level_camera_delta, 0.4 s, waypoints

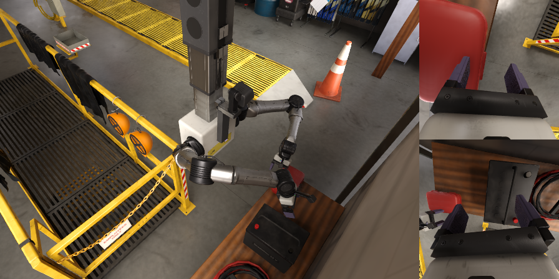R 360 1031 506, 39 91 -15, -38 1 -92, 94. L 412 1305 870, -26 91 -33, -80 -1 60, 70. Base. Camera 1363, 0 76 65, 100 1 0

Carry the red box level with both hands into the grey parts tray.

R512517548511503502500 L510472502507477511524 B500500500
